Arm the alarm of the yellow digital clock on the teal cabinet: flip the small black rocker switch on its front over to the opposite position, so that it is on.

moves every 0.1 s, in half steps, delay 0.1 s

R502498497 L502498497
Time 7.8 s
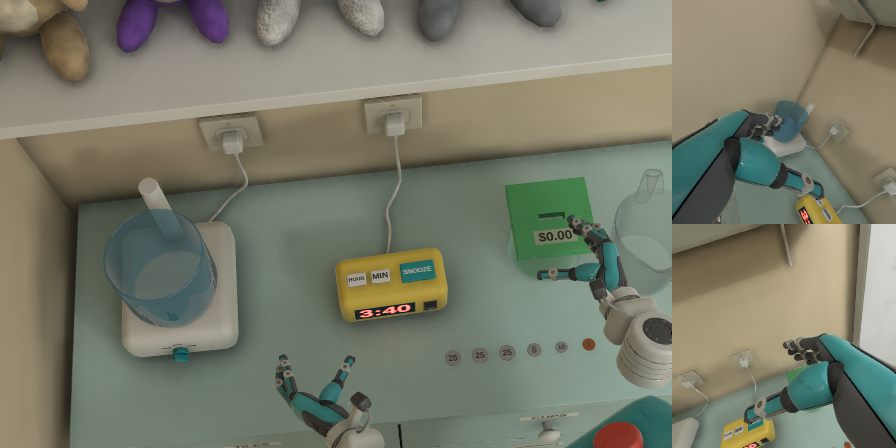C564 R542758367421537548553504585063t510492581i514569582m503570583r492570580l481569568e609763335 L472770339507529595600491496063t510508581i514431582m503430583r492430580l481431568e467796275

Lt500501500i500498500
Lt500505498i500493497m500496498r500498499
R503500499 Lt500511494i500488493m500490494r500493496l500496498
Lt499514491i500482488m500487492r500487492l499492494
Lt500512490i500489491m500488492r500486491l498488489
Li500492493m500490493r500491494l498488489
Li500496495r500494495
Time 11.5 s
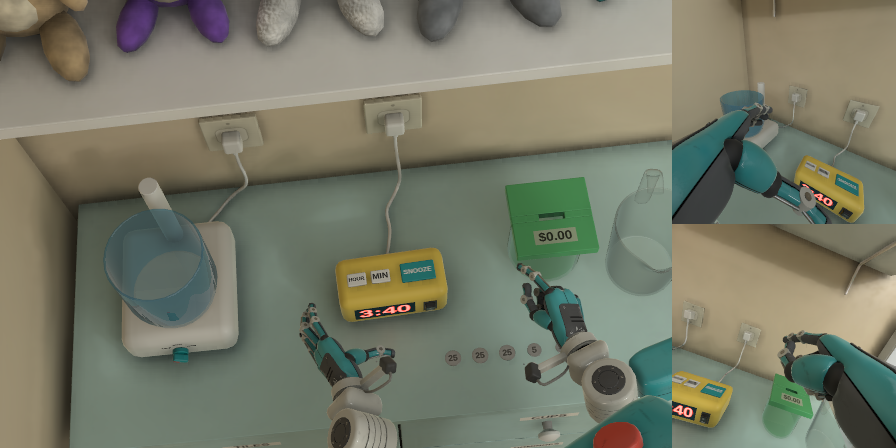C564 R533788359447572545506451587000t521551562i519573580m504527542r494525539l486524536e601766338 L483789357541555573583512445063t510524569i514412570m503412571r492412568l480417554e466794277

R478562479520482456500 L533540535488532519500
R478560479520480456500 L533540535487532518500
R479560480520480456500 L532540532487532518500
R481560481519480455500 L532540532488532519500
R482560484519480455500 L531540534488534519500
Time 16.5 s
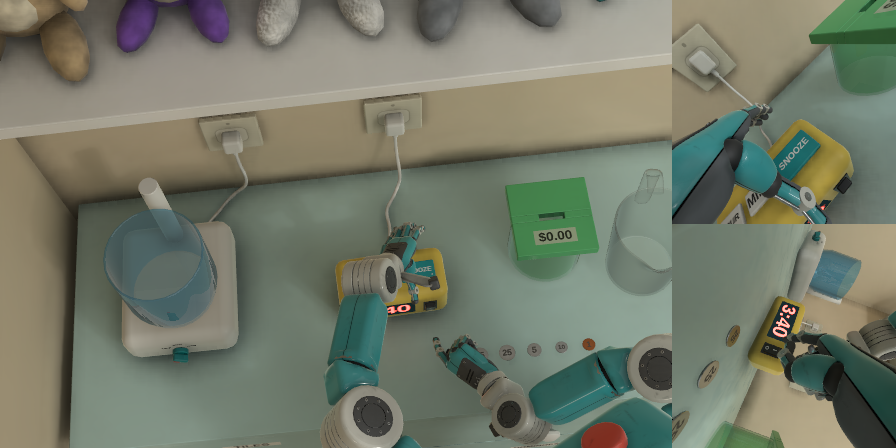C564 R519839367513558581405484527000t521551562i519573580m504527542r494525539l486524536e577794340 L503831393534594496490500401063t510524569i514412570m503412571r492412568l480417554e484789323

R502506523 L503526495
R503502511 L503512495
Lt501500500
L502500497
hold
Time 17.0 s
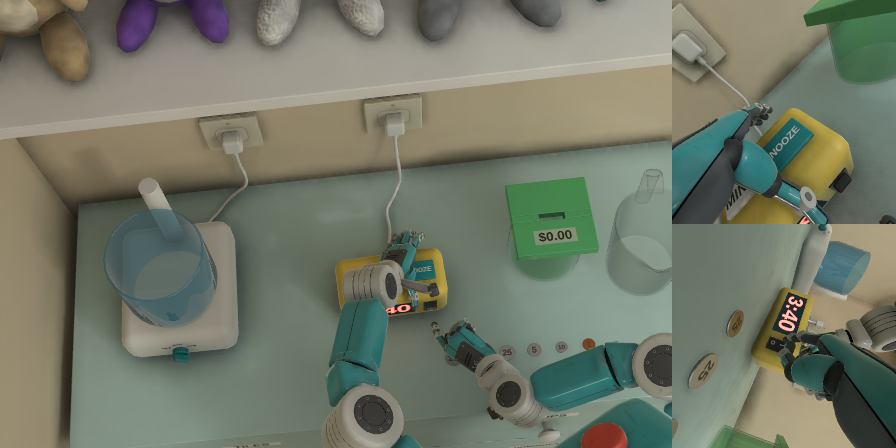C564 R519841373512558581405483526000t521551562i519573580m504527542r494525539l486524536e579798342 L503837393534594496490500400063t511525569i514412570m503412571r492412568l480417554e484792324

hold
R500500504 Lt499496505i500506504m500506504r500505504l501504505
R498502511
R498502511 Li500506504m500506504r500505504l501504505
R501500510 Lt499499500i500504503m500505503r500505504l501505504
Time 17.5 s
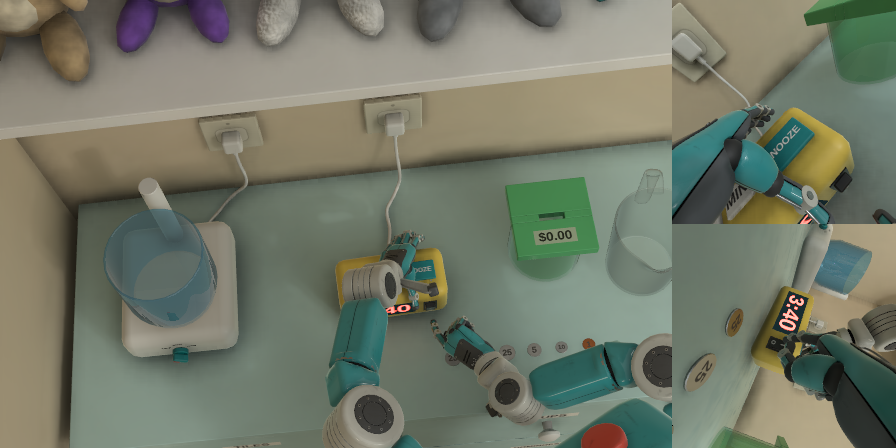C564 R518841374512558581405483527000t521551562i519573580m504527542r494525539l486524536e579799341 L503837393534594496490499401063t511523572i514417573m503416574r492415571l480420558e484793324

R501498510 Lt499501498i500504503m500505503r500505503l501504504
R501498510 Li500504503m500505503r500505503l500504504
R500498507 L503500495i500504503m500504503r500505503l500505504
R500498507 Li500505503m500504503r500505503l500504503
R502498508 Li500503502m500504503r500505503l500504503
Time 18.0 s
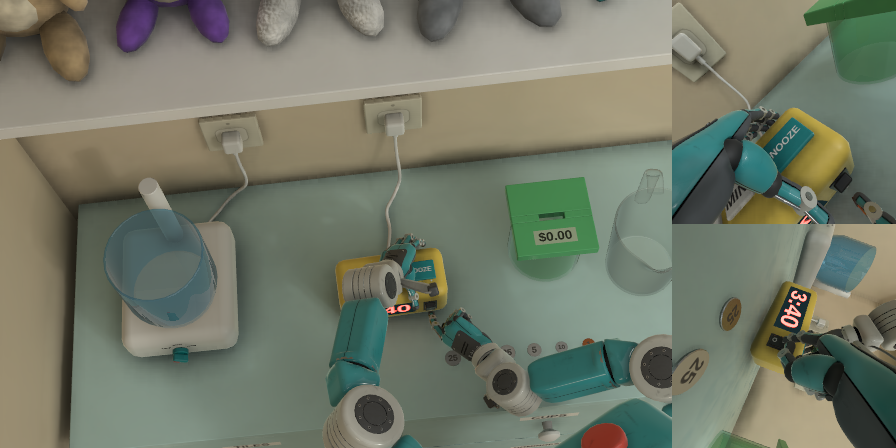C564 R518842377512558581405484526000t521551562i519573580m504527542r494525539l486524536e578799341 L503837393534594496490499401063t511524570i514422577m503423579r492423576l481426564e484793324

R502496508e502512501 Li500501500m500505503r500505503l500502501
R501494510e502514501 Lm500505502r500505502
R501492513e502512501 Lm500503501r500505501
R501492513e500508500 Lt499493505i500507503m500504500l500504503
R503492511e500510500 Lr501500500
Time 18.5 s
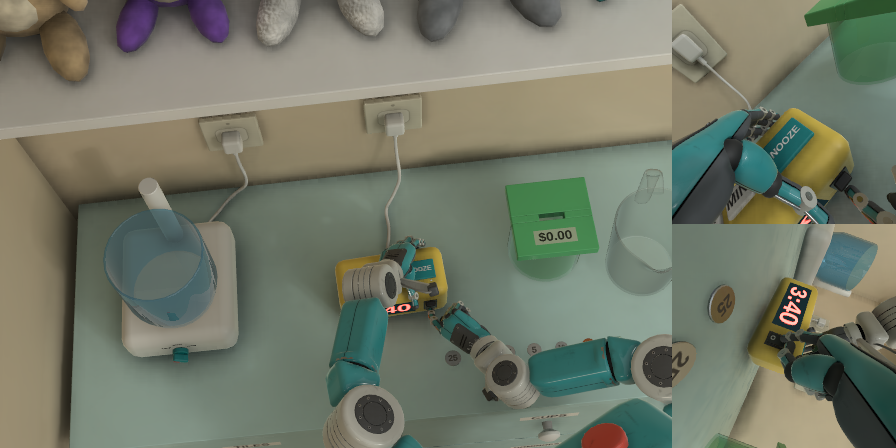C564 R517841379512558581405484526000t521551562i524570580m504527542r494525539l486524536e579800342 L503837393534594497490500400063t512524570i514423577m502427582r492429580l481427565e484793324

R504490509i494503499e500510500 Lr500504501
R505488508i492504499e504510500 Lr501500500
R504486505e497508501 Lr500501500
R504486505i489505499e500508500 Lt497497501
R505486503i488504500e500508500
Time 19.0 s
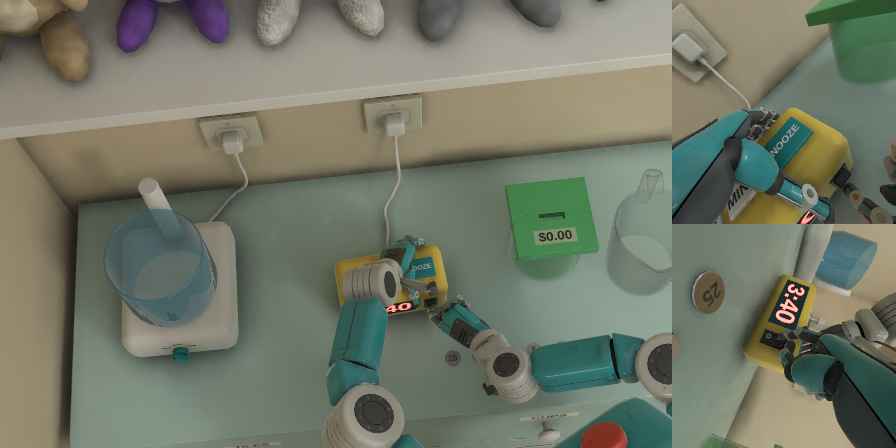C564 R517839381511558580404484525000t521551562i527570580m504527542r494525539l486524536e580802342 L503837394534594496490500400063t513519575i513423578m502426581r491428579l480427565e484793324

R504490498i491502500e500508500
R505492484
R506496471i493501500 Lt498502498i500508503m501505501l501505503
R507498459i499499500e500490500 Lr500499500
R506500457i503498500e496490500
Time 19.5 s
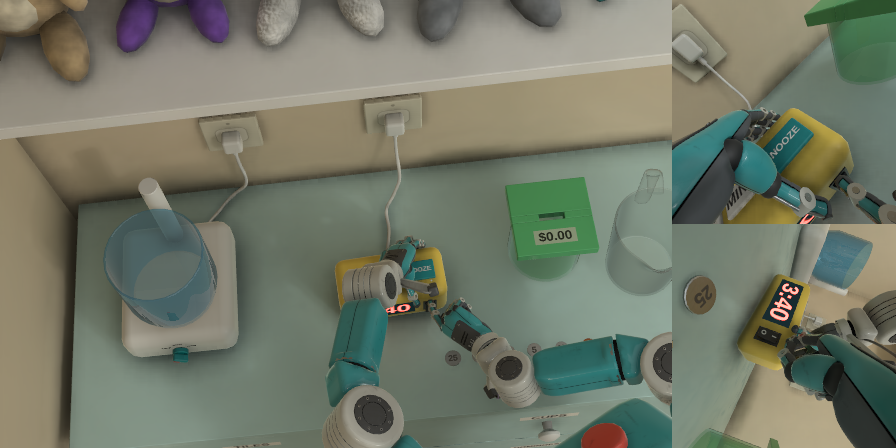C564 R518837378512558581405484526000t521551562i514575580m504527542r494525539l486524536e582802342 L503837393534594496490500400063t511519575i514424578m502427581r491429579l481428565e484792324

R507500459i504498500e494488499 Lt500499500i500505502l500502501
R507500467i504499500 Li500503502m500502501l500499500
R506500480
hold
Lt501496503r500501500l500502501
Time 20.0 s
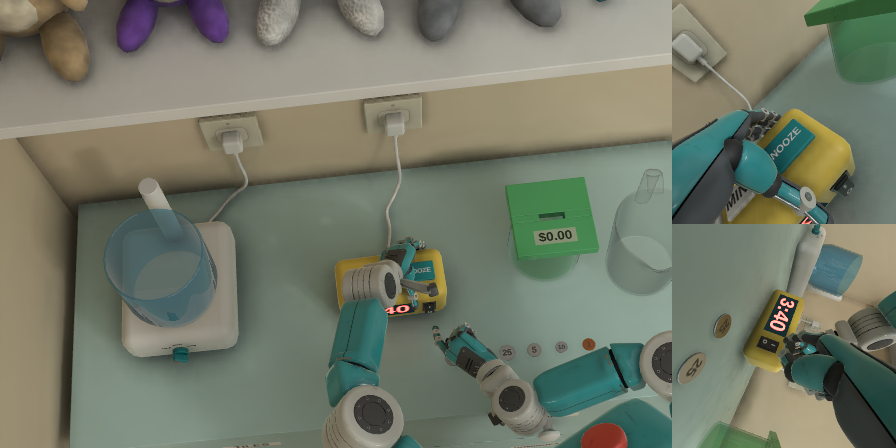C564 R519838369512558581405483526000t521551562i519572580m504527542r494525539l486524536e581800342 L503837393534594496490500401063t511523571i514424579m503428582r491428579l481428565e484792324

hold
hold
R504488490501502503500e506504501 Lt501498501i500502501m500501500
R506476483499502506500e512502503 Lt499500500i500501500m500501500r500499500l500499500
R511464479496504510500e512488503 L505500496t500502498i500498499m500498499r500497499l500497498
R513456475495506511500 L505498496i500496497m500496497r500495497l500496497
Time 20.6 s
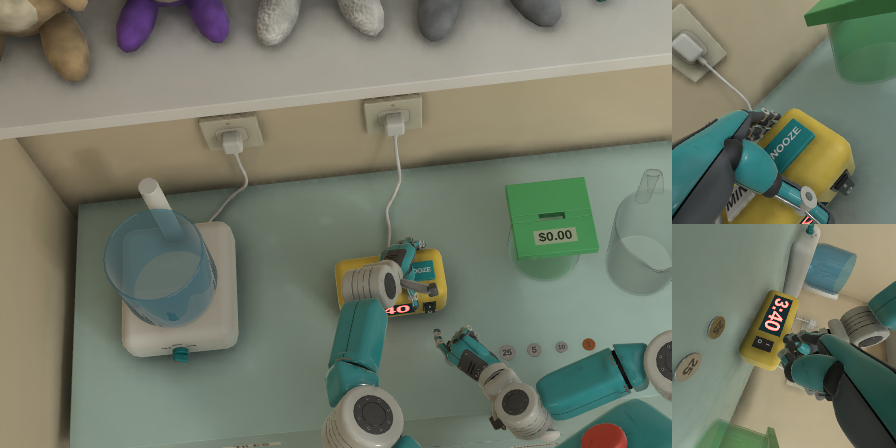C564 R519834367512559580406481528000t521551562i519572580m504527542r494525539l486524536e582800342 L503837393534594496490500401063t511524571i514424578m503428582r491428579l481428565e484793324

R513452475495506511500 L503492495t500501498i500487490m500486490r500485490l498490489
R513450475494504513500 L503482495t499501499i500489491m500488492l498489488
R514450478494506513500 L503470495i500493494m500489492r500490493l499492491
R516450479495506511500 L503460495t499500500i500499499l499497496
R516450479495506511500 L500450496504494498500m500498498
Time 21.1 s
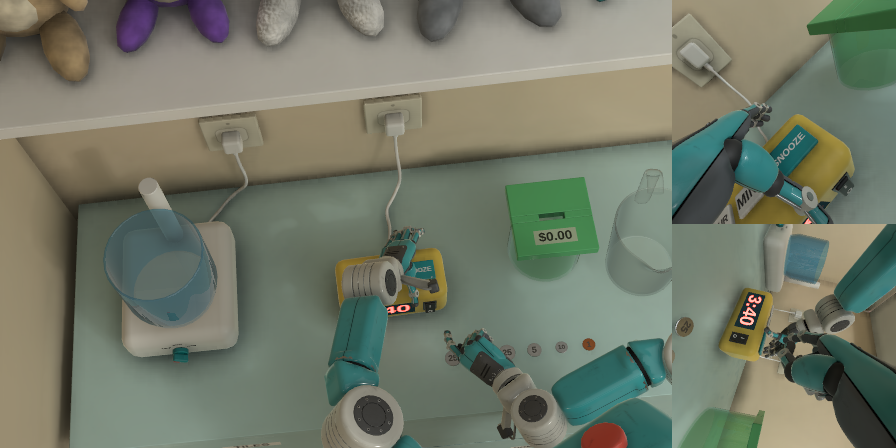C564 R523821361509564576410472534000t521551562i519572580m504527542r494525539l486524536e586792343 L503832393534594496490500400063t510525570i514412569m502412571r491412569l479417554e484790324

R514450481494504513500 L497440489507486493500
R514450481494504513500 L492434464509478489500
R514452481495506511500 L487436438510474488500
R513456480496506510500 L486446425510474485500
R511464483496504510500 L487458426509478486500
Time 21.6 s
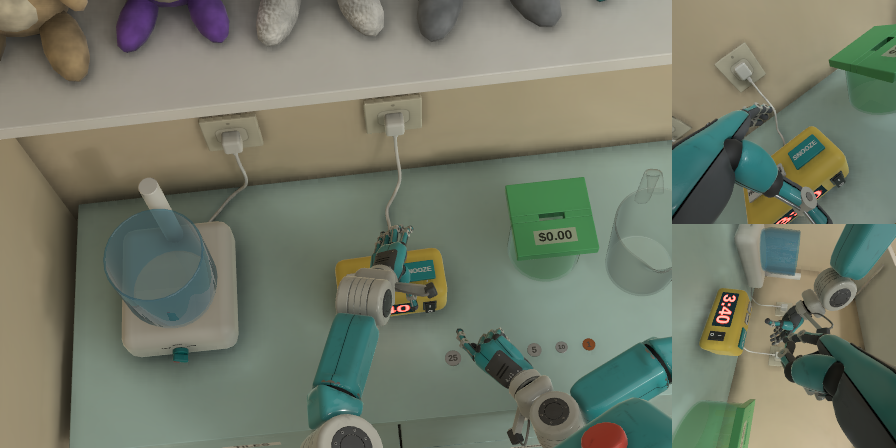C564 R526809357506568573415465539000t521551562i519572580m504527542r494525539l486524536e589787342 L500817385541591509507507400063t510525570i514412570m502412571r491412569l479417554e478782313

R509472489497502508500 L492468441506484490500
R508480491499502506500 L498476458504488493500
R506490494 L500486477502492497500
hold
L502498497
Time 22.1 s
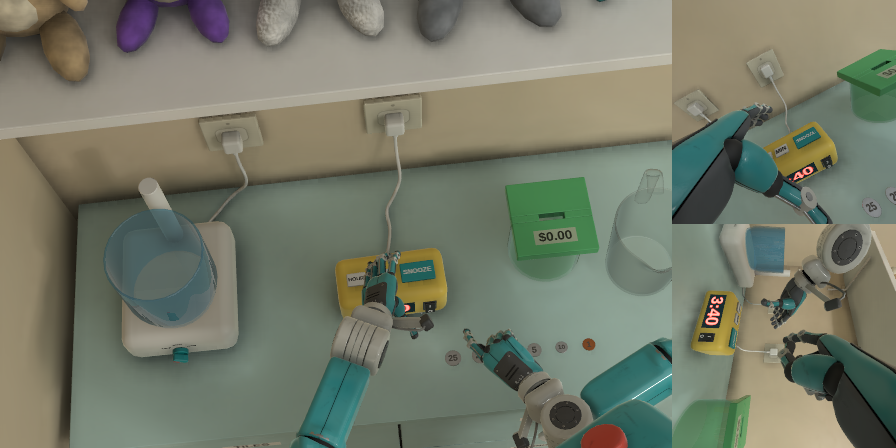C564 R527804354503570571418461541000t521551562i519572580m504527542r494525539l486524536e591784341 L498811374546587519520511403063t510525570i514412570m502412571r491412569l479417554e472779298

hold
hold
hold
hold
hold
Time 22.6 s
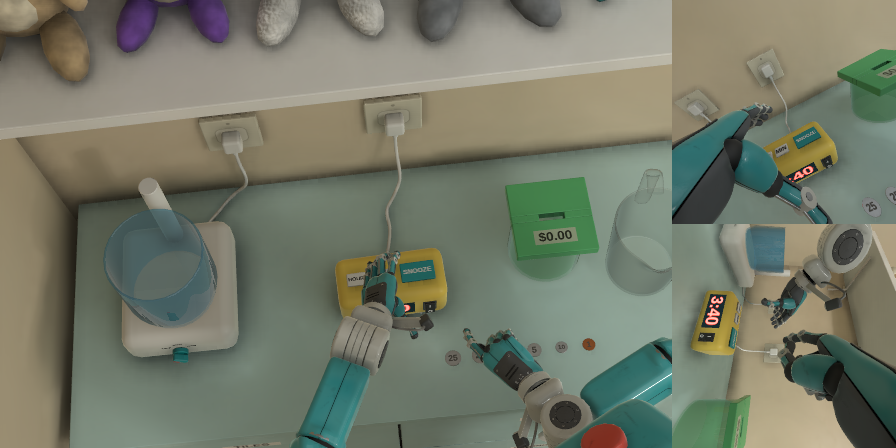C564 R527804355503570572418461541000t521551562i519572580m504527542r494525539l486524536e591784341 L498811374546587519520510403063t510525570i514412570m502412571r491412569l479417554e472779298

hold
hold
hold
hold
hold
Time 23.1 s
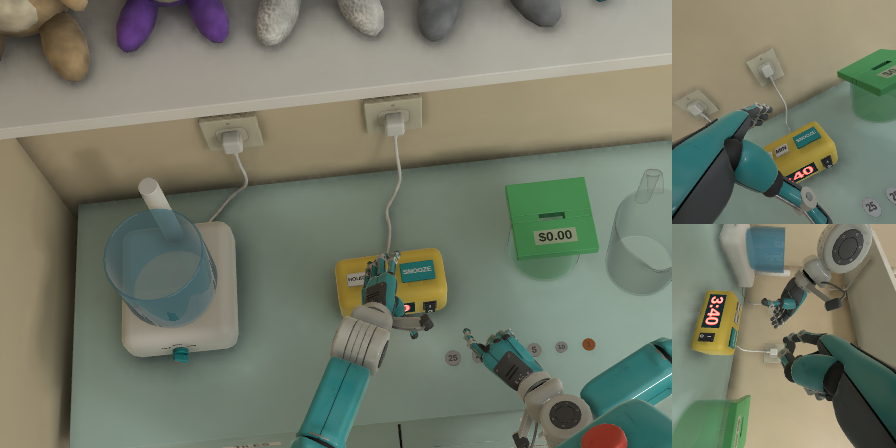C564 R527804355503570572418461541000t521551562i519572580m504527542r494525539l486524536e591784341 L498811374546587519520510403063t510525570i514412570m502412571r491412569l479417554e472779298

done
